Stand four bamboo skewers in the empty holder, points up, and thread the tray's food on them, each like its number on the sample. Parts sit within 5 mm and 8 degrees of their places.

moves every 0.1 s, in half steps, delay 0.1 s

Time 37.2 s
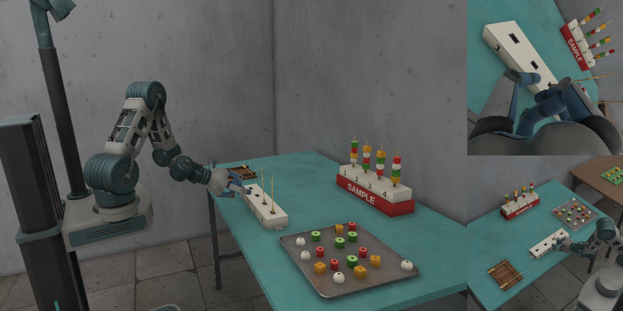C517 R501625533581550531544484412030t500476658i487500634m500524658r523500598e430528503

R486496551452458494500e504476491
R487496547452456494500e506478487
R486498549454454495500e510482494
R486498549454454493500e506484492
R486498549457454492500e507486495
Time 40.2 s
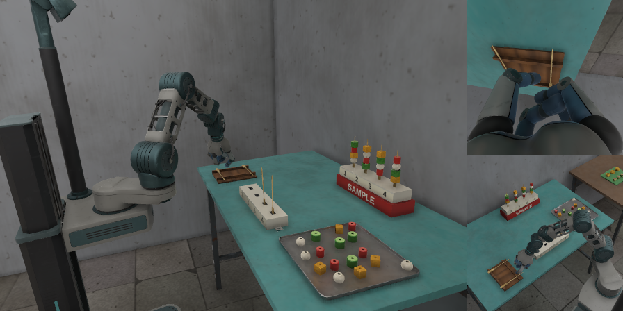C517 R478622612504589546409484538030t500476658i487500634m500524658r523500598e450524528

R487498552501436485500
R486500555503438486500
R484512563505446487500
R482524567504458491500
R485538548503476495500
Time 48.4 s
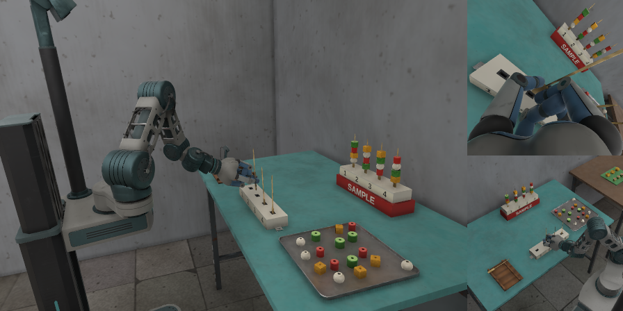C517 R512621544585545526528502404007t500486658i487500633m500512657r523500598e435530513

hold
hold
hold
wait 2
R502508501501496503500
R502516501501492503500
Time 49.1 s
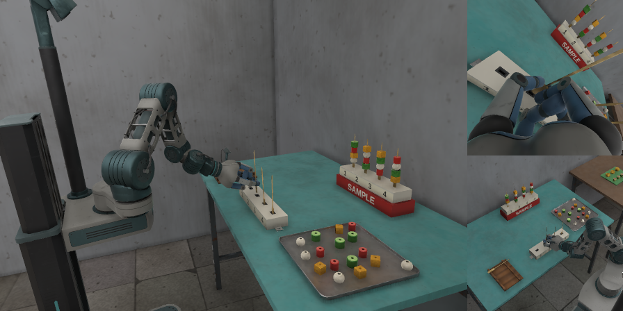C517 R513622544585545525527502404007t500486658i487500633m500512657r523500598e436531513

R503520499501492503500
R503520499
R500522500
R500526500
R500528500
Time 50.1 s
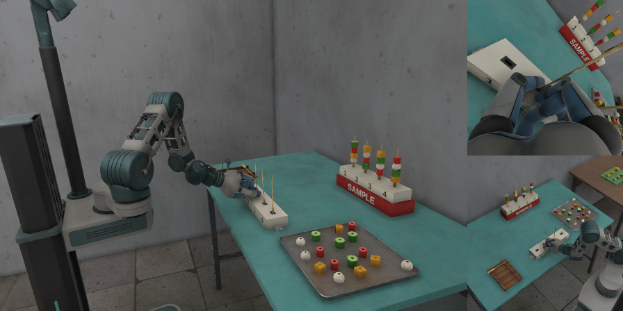C517 R513633544583547529532503405008t500486658i487500633m500512657r523500598e440539518

Rt500489498m500507500
Rt500490498
Rt500490498m500507500
Rt500492501m500507500
Rt500498502m500507500
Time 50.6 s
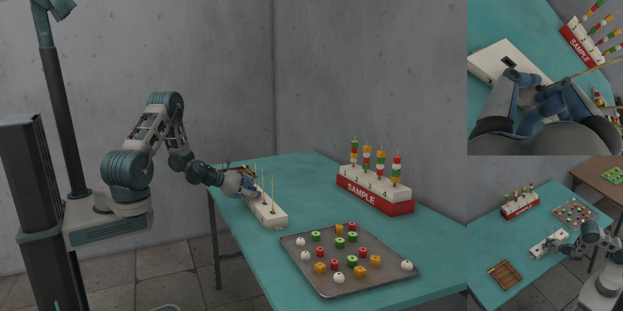C517 R513633544583547529532503405022t500477655i487500633m500518657r523500598e440539518

Rt500500502m500505500
Rt500502501
Rt500502500
hold
hold
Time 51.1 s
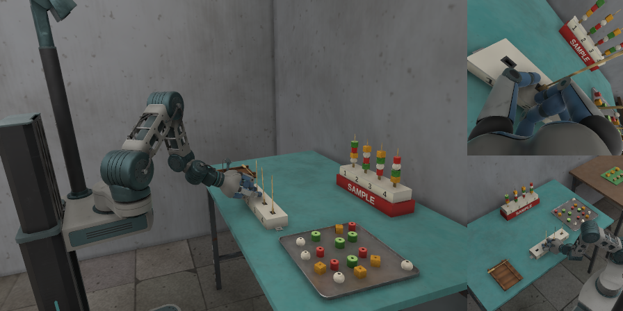C517 R513633544583547529532503405030t500475657i487500633m500524657r523500598e440539518

hold
hold
R479488494
R457476492
R441464511496498500500
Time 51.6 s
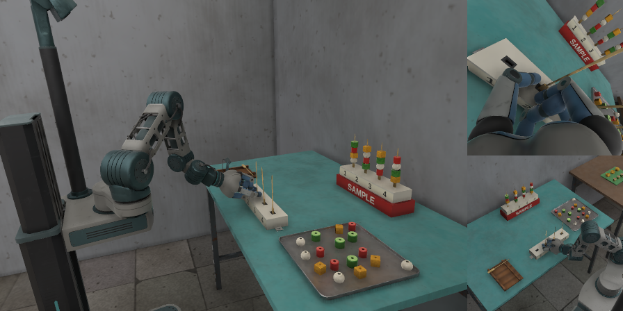C517 R512632543583547529532503405030t500476657i487500633m500524657r523500598e438538517

R440462535487492498500
R462474553472480497500
R488486559457468496500
R505496556449462495500
R504498549449458495500
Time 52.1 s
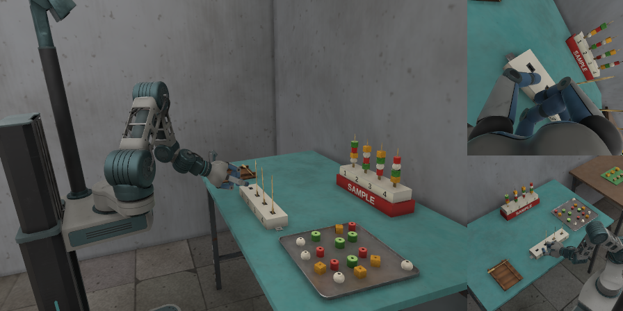C517 R501625552580551531544485412030t500476657i487500633m500524657r523500598e430529516

R503498544452458494500
R505496543454456493500e521482488
R504496545454454493500
R503496542454454493500
R504498545455452491500
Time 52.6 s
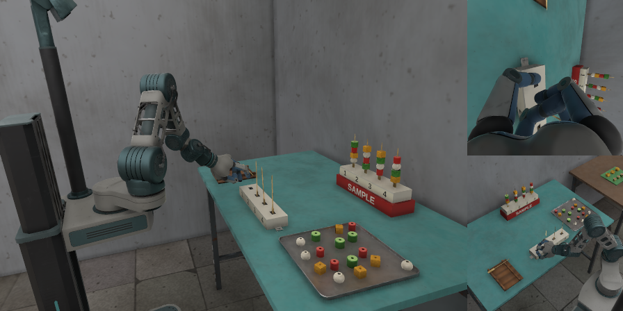C517 R501624564571561536570449450030t500476657i487500633m500524657r523500598e437523516

R504498545458452490500
R503496542460450491500
R505496543460448491500
R505498543462448490500
R503496544465448489500
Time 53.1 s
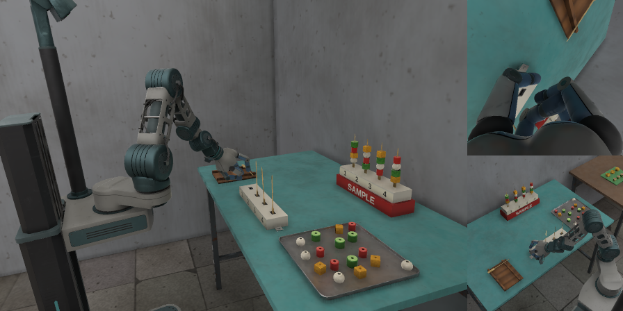C517 R502624576559570540574433507030t500476657i487500634m500524657r523500598e442520517

R503496544466446487500
R505498543466444487500
R505498543468444488500
R504498545471444487500
R503498544473444487500
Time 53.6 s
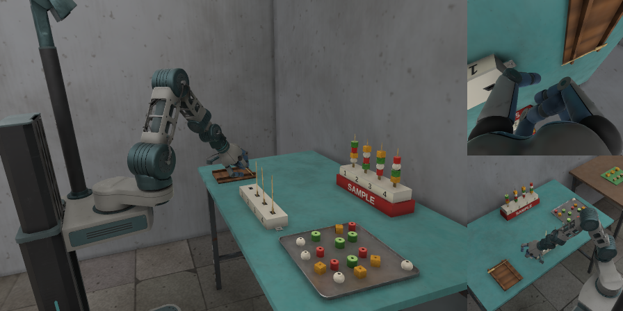C517 R503624587548576543553436555030t500476657i487500634m500524657r523500598e447521519

R505498543473442487500
R505496543475442487500
R504498545476442486500
R503498544479440485500
R503498542480440486500
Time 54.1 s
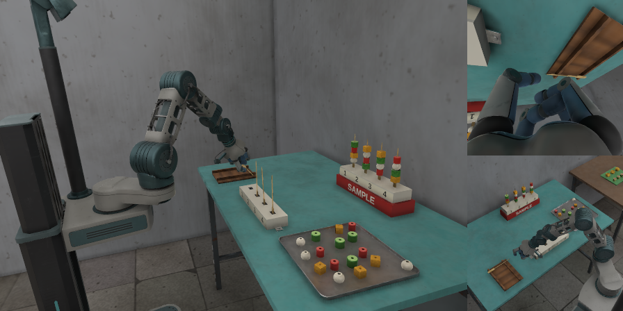C517 R504623600533583545502452588030t500476657i487500634m500524657r523500598e452523524

R505498543483440485500
R504498545485438486500
R504498545487438487500
R505498543488438485500
R505498543490438484500
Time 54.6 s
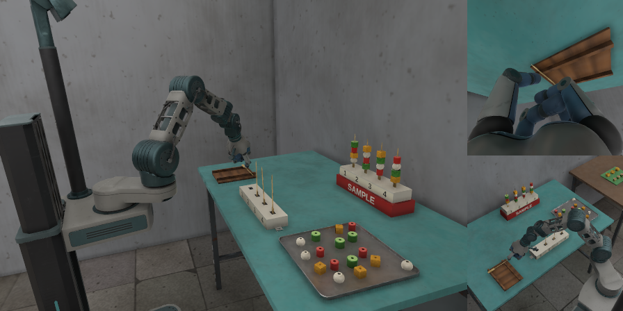C517 R504623612519587546448469580030t500476657i487500634m500524657r523500598e458528531

R504498545492438485500
R504498545494438486500
R504498545496438485500
R504498545498438486500
R505498543498438486500
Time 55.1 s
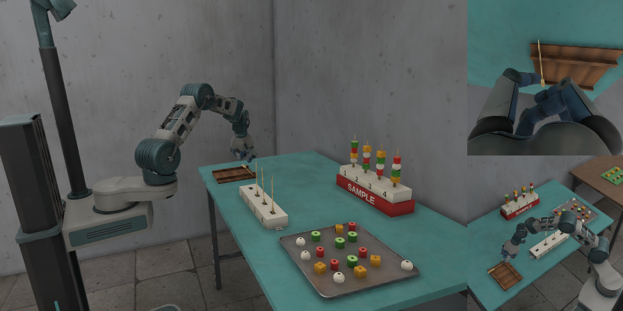C517 R505622624504589546409484539030t500476657i487500634m500524657r523500598e465536539

R504500545501438485500
R504502549503440486500
R504512558505446487500
R504526563505454489500
R502538546503474495500
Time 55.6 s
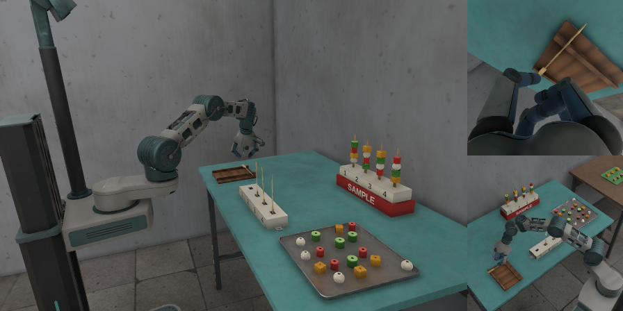C517 R506623637491589545401497485030t500476657i487500633m500524657r523500598e473549551

R503540521501492498500
R502524505
R502508501
hold
hold
